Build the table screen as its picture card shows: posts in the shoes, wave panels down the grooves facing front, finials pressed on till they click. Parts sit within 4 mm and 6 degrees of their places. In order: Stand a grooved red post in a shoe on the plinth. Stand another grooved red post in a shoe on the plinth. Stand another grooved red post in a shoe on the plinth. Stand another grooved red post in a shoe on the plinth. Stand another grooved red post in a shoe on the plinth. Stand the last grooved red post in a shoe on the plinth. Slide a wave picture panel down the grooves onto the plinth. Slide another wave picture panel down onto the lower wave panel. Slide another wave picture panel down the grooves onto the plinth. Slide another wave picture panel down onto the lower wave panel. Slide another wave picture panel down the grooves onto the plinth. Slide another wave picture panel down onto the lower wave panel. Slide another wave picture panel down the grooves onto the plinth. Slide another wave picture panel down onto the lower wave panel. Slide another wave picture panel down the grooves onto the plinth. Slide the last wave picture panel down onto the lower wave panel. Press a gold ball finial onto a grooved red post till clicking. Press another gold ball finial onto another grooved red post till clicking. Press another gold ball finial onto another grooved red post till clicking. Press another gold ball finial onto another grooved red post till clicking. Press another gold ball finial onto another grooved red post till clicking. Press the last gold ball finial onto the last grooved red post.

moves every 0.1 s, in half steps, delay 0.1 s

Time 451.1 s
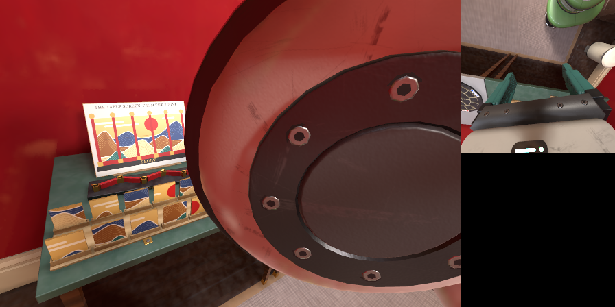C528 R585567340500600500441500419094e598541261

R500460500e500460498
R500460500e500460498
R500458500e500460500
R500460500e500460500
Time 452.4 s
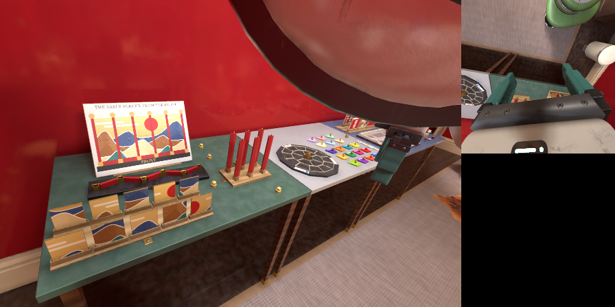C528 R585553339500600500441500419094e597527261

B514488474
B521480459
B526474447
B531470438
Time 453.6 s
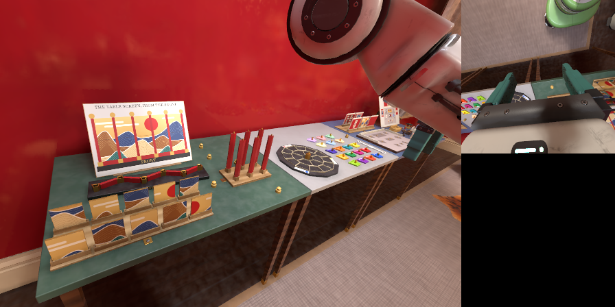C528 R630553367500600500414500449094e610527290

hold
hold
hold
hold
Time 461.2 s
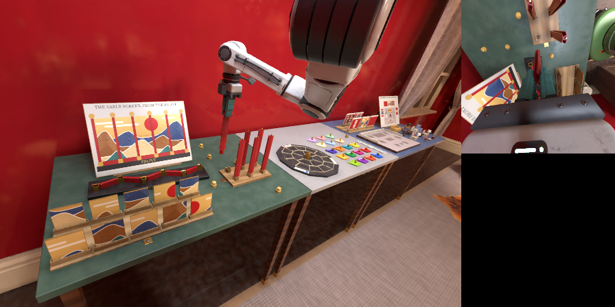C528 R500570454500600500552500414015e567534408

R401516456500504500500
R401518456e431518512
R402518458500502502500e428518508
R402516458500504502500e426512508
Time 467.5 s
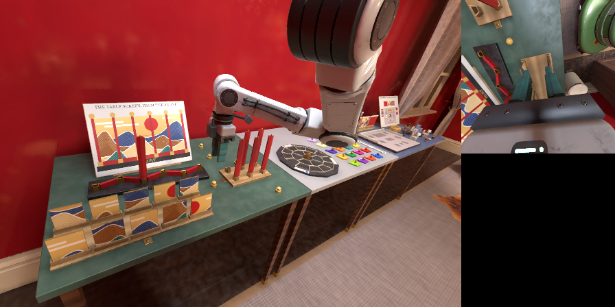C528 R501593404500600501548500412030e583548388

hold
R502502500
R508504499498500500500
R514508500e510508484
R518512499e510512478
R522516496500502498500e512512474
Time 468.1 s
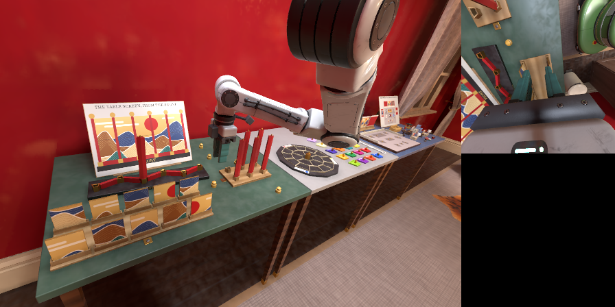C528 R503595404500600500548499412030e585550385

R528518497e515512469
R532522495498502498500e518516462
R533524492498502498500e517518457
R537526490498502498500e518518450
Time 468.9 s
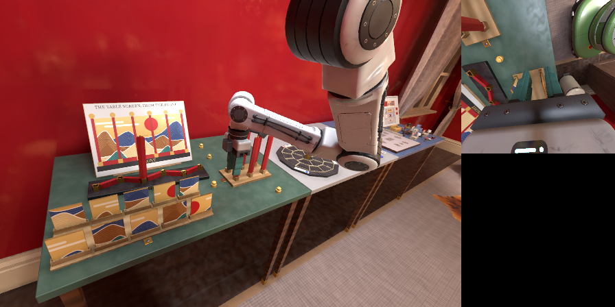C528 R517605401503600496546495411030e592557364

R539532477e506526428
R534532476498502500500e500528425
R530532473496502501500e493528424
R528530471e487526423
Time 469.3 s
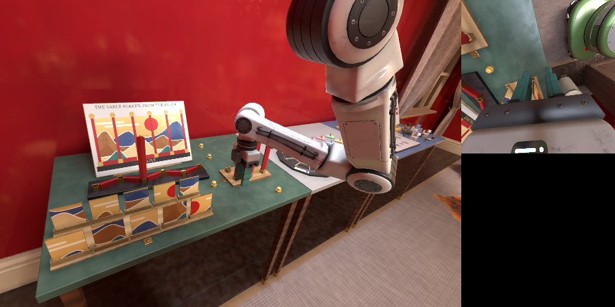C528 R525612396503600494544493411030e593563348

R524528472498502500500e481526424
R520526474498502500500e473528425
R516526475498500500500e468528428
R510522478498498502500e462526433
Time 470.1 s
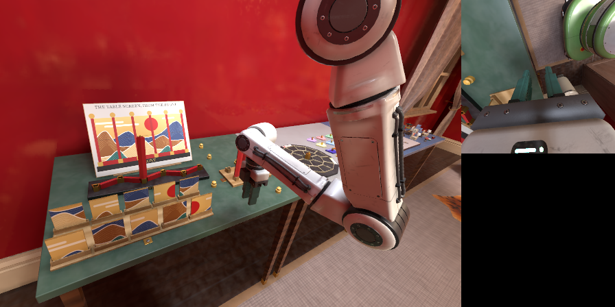C528 R531622386500600492544493411030e577574320

R496508499504498501500e445520461
R495504505504498501500e442518469
R496500511504498501500e441516477
R498498512506496499500e442516483
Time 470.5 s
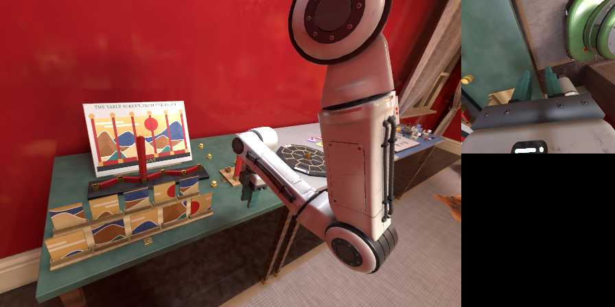C528 R530624386499600495546496411030e565577313

R501496516506496499500e445514487
R501494520506498499500e448512493
R504494524506498499500e451512500
R506492523506498497500e456510503
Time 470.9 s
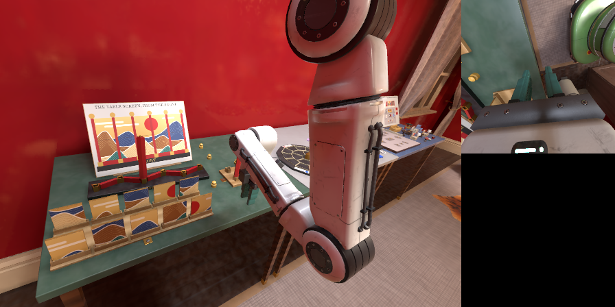C528 R530623390499600500548500412030e554580311

R508490523505498495500e460508505
R508488525507498495500e463508506
R510490525508498497500e467508508
R512488522506498497500e471506511
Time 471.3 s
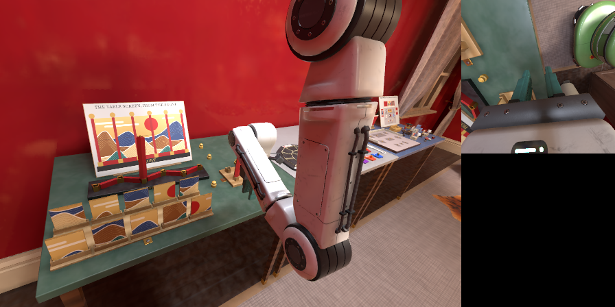C528 R532621395502600504549503413030e546582313

R514488520503500495500e476504512
R511490518503500495500e480504512
R511492516504498497500e483504509
R511492514504498497500e485502507
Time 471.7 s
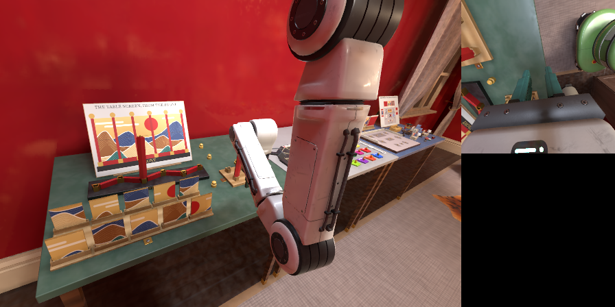C528 R534619399504600507550504413030e542583315

R508492511504500497500e489502506
R505496507502500498500e493502505
R505496505
hold
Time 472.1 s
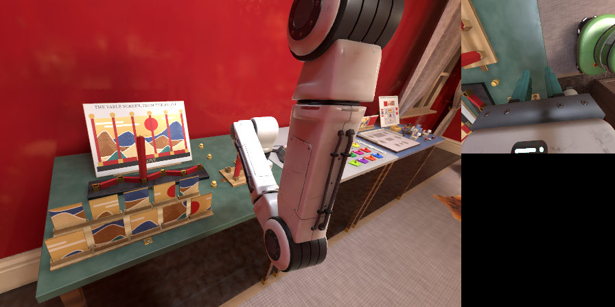C528 R536618402506599509550505414030e540583316

hold
hold
R498500500
R493498505502500502500
R480494514503500506500
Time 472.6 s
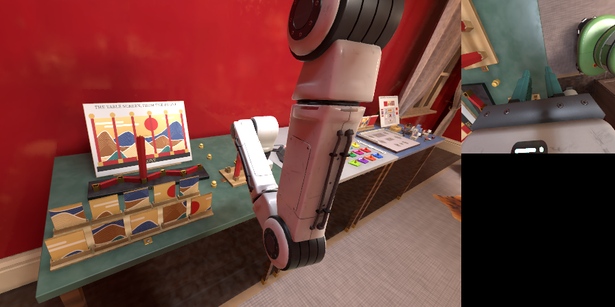C528 R535617402506599509550505414030e540583317

R464488524504502511500
R447482537507502515500e479504530
R435476546509502519500e474504537
R426466555510502523500e477504546
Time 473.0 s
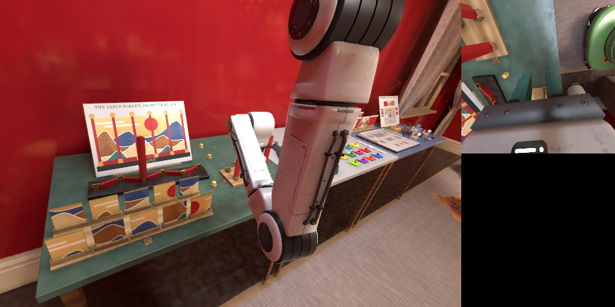C528 R525614409496599514548514414030e536584322

R417454563511502527500e479504556
R412444570511502529500e478502564
R411432574513500528500
R411422574513498528500
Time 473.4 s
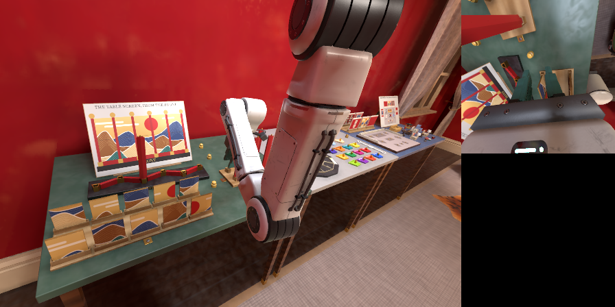C528 R507603424477595522543530415030e532584336

R413412572513496528500
R420408568513494526500e505486590
R429406561510494523500e520480594
R440406555507494517500e533474600
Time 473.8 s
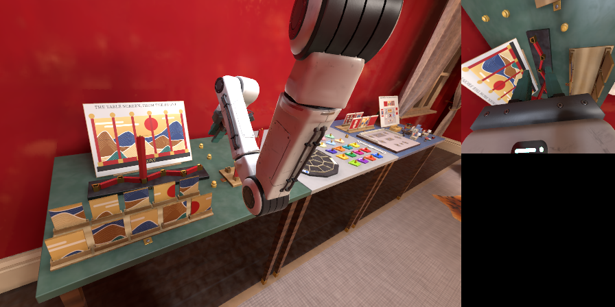C528 R490584438459587528539545419030e533582355

R450412543504492513500e541468597
R465428530501490508500e549464587
R481444519498492502500e560460581
R496462511495492495500e569456574
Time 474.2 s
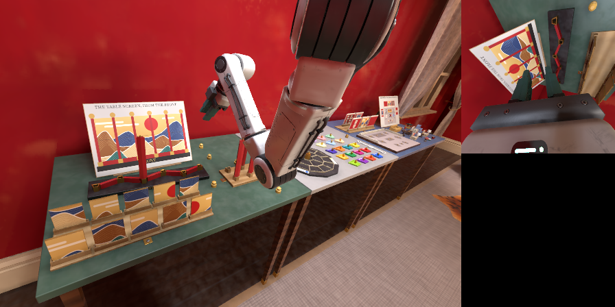C528 R482568445453584527541548422030e543574374

R511480506492492489500e576450564
R526496508491494485500e579446558
R540506509493494481500e577444550
R552514509492494477500e576442542
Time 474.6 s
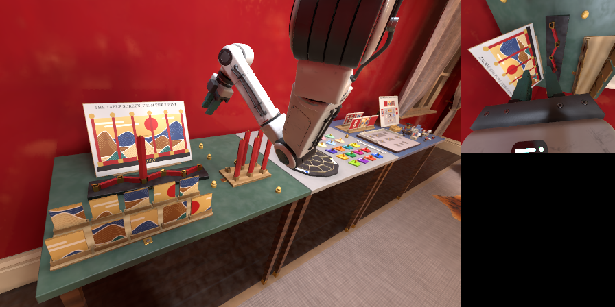C528 R487567447462590520550539422030e559563387

R562520508490496475500e575438534
R570526504488500476500e571440526
R575526501488502476500e566442519
R577526499488504476500e561444514
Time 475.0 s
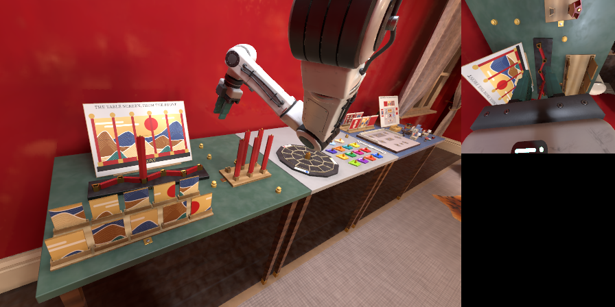C528 R501572448479597512556523420030e574551392

R574524496488504478500e556448509
R572522494489506482500e549454504
R566518493489506484500e543458501
R558516492489506486500e535464500
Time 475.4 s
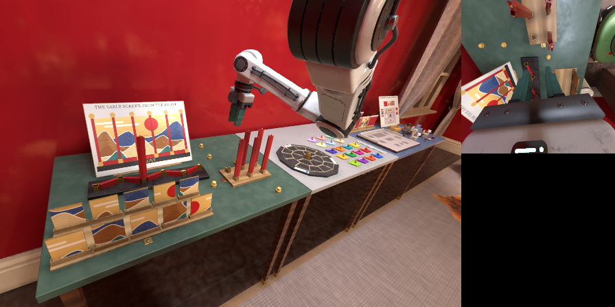C528 R516577447493600505555508417030e585541393

R548512494492504487500e526472500
R536508496494504491500e520480499
R522504496e512486500
R510502498498500498500
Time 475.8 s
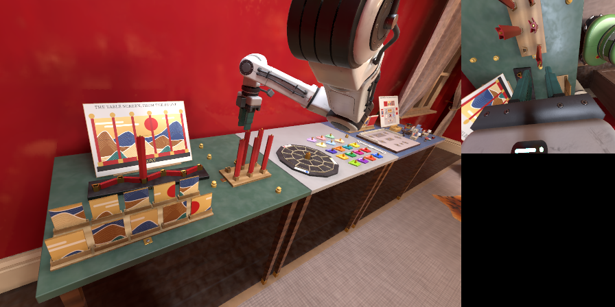C528 R524579446500600500552501415030e590536393

hold
hold
hold
hold
R498512498e504492501
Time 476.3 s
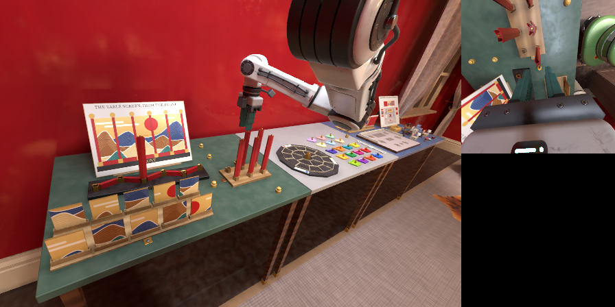C528 R524579446500600500553500415030e590536393

R498526498502502500500e511484502
R500544500e506496497
R500554500500500500500
R500556500
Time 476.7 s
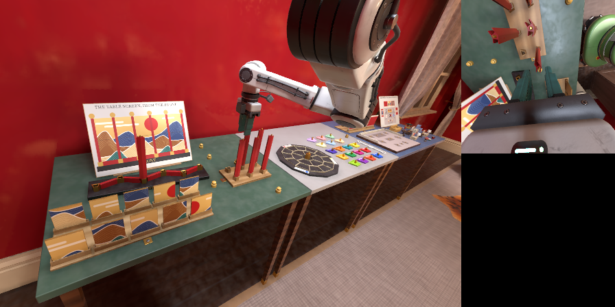C528 R524588446500600500552500415030e591535392

R500550500
R500540500
R500532500
R502516500
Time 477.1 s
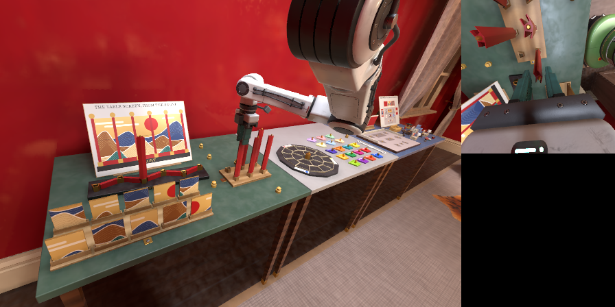C528 R524597446500600500552500415030e589540390

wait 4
R500500500500500500470
hold
hold
hold
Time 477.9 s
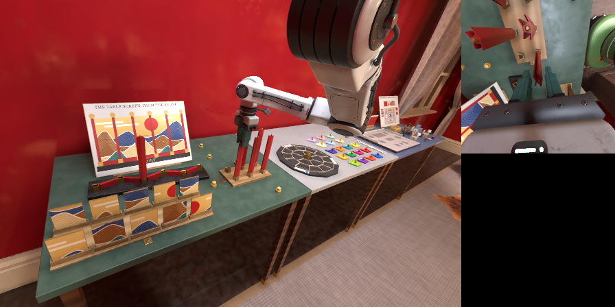C528 R524597446500600500552500415030e589540390

hold
hold
hold
hold
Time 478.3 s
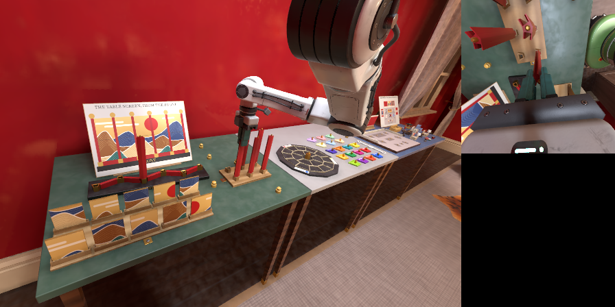C528 R524597446500600500552500415015e589540390

R500492498
R500478498
R498454500
R498428498
R489408494e513442530
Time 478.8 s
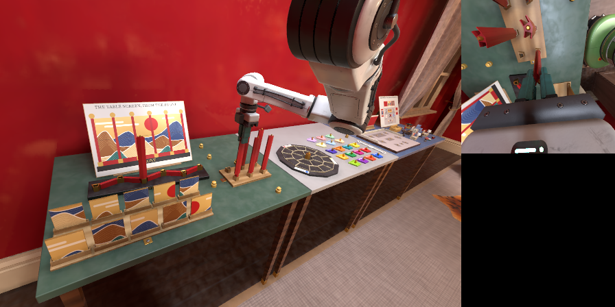C528 R524591446500600500553500415015e591536392

R473402486e511418543
R451416476500502500500e500412549
R427440464e478436548
R411466456
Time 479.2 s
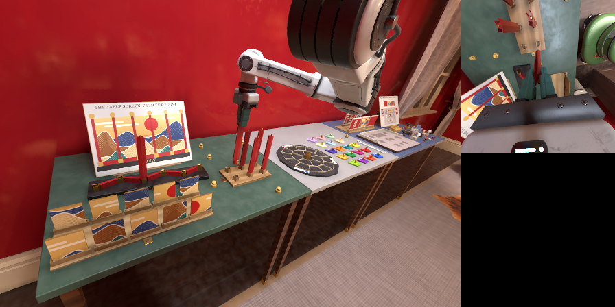C528 R516572442500600501552501414015e590521401

R405488455498502500500e442496542
R403504454e439482547
R403510452500502500500e433482546
R403510452e425500539
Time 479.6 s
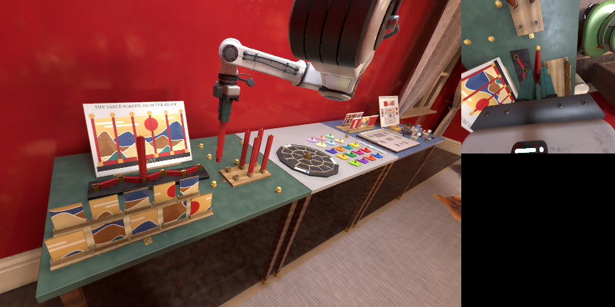C528 R496571432501600500551500414015e577518411

R403510452500502502500e420512532
R403512454
R401512456500502500500
R400512460500502500500
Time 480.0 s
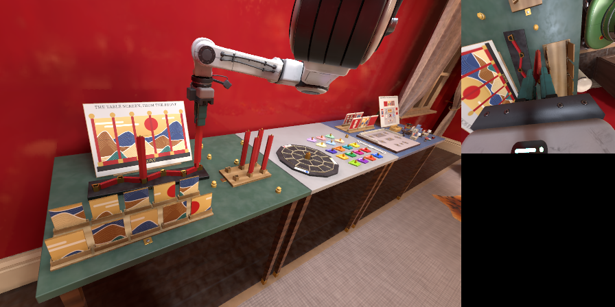C528 R475573422500600500550500413015e558521417

R399512464
R397512469500502502500
R396510471e397502505
R396510475500502502500e397496501
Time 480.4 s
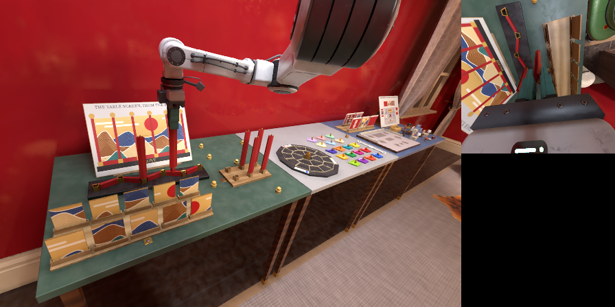C528 R454576415501600500548500412015e536523420

R395510481
R394510483500502500500
R392510486502502500500
R392510486502502502500
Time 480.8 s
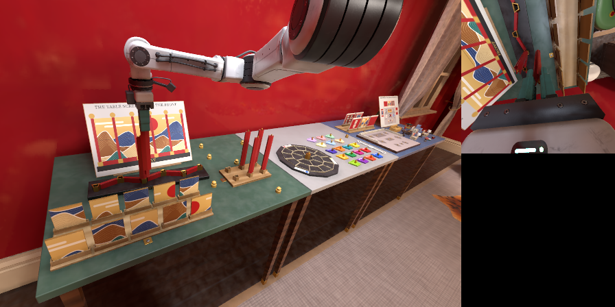C528 R431578411501600500547499412015e513522417

R394510485500502502500e400486470
R394510487500502502500
R392508488
R398510487500502502500
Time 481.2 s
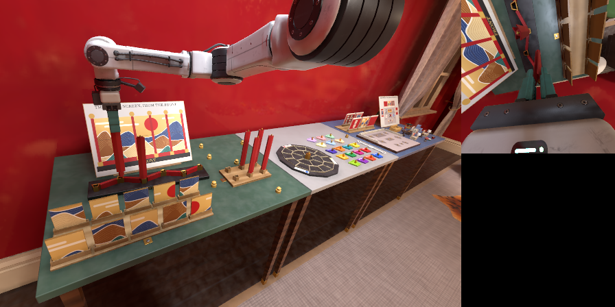C528 R408581408501600500546499411015e491519409

R411510489
R434510493
R463516498502500502500
R486514502
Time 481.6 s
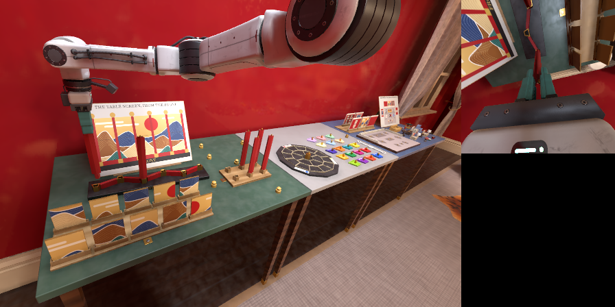C528 R392584405501600500545499411015e476518399

R498508502
hold
hold
hold
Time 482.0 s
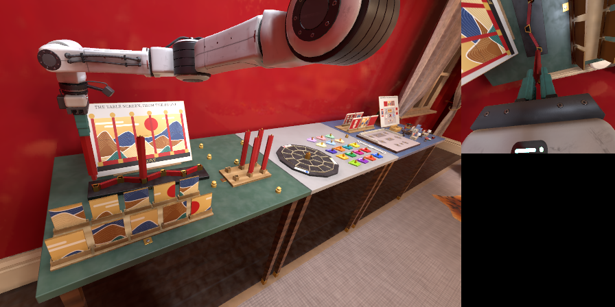C528 R391585406500600500545500411015e476519399

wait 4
R498498502
hold
hold
hold
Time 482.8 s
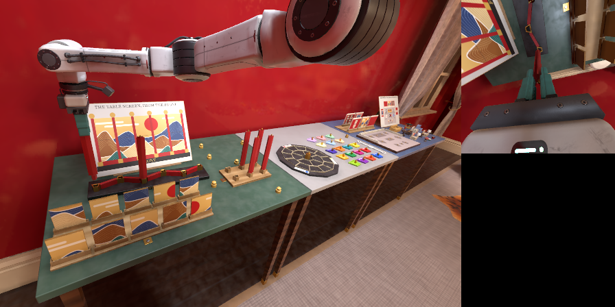C528 R391585406500600500545500411015e476519399

R501510496
R503522495
R503526495500502500500
R504524497
R502526500
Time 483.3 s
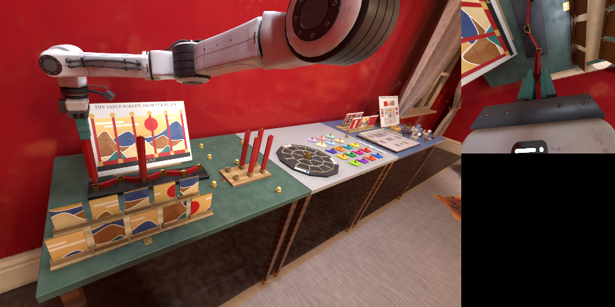C528 R391589405500600500544500410015e476521398

R500526500
R500526498
R502524500
R502516500
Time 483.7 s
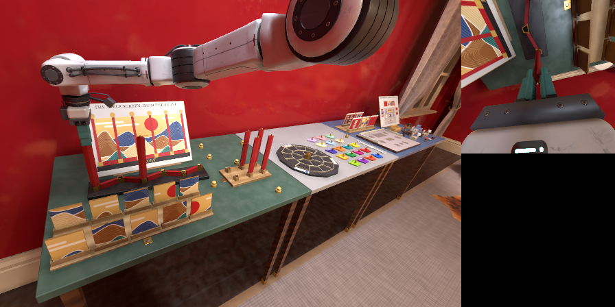C528 R391595405500600500544500410015e476524396

R500504500
hold
hold
R500500500500500500512
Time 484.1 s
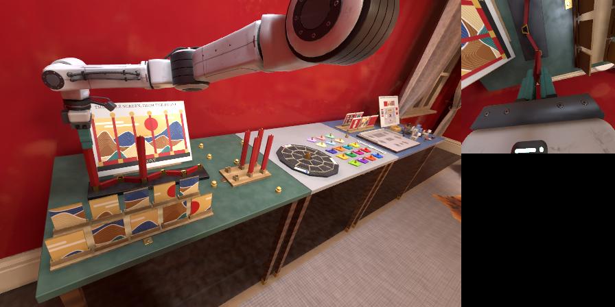C528 R391597405500600500544500410015e476524396

hold
hold
hold
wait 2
R500490500
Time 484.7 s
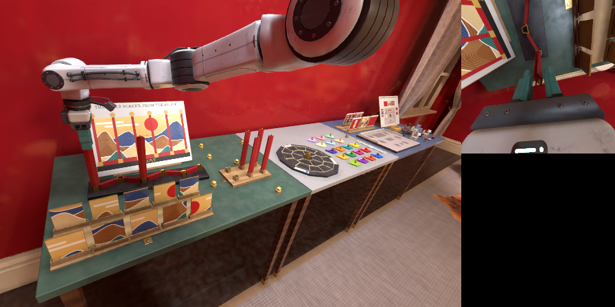C528 R391597405500600500544500410027e475524395

R500478500
R500454500
R502426500
R511406504e516458532
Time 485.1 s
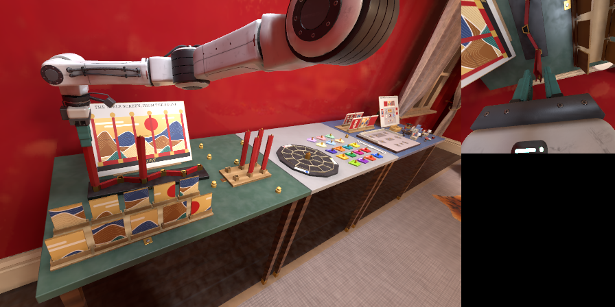C528 R391590405500600500544500410027e477521398

R524400510e527454540
R546412523500498500503
R570434533
R588462542
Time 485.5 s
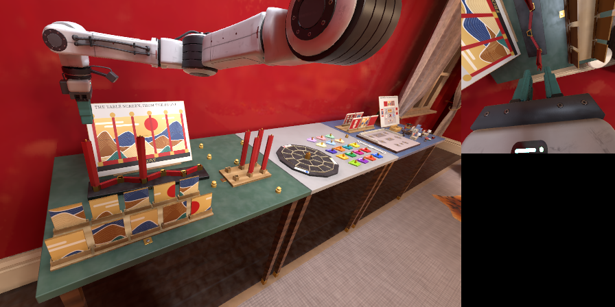C528 R398571409500600501545501411027e487514408

R595488545498498498500e591506547
R599506546e594512541
R601512546500498498500e597516534
R599514546e596518526
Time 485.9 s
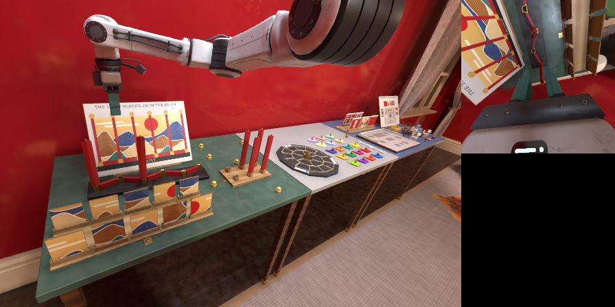C528 R418568418500600500546500411030e507517417

R599514546e597516520
R599514546500498498500
R599514546
R599514546500498500500
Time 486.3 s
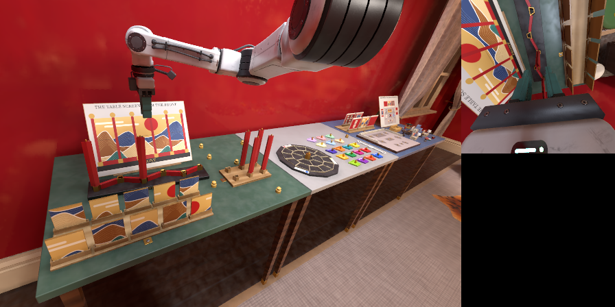C528 R439571428500600501547500412030e527520420

R599514546498498500500e593508500
R597512546e589502497
R597512546500498498500e586502492
R599514546e581502488
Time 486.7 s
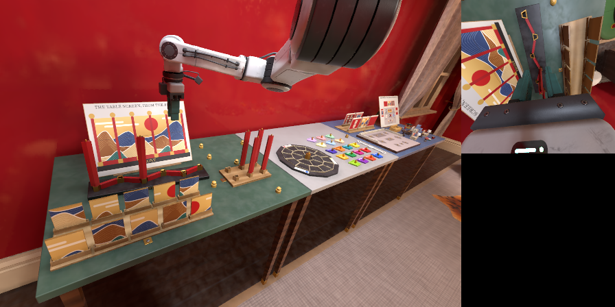C528 R460574438500600500548500412030e546522419

R599512546500498500500
R599512546500498500500
R599512546500498500500
R597514546
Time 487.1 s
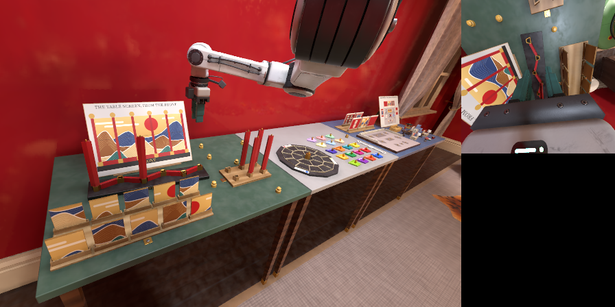C528 R481577448500600500550500413030e563523415

R597514546500498500500e563496477
R599514544e559490478
R599512544
R599512546500498498500
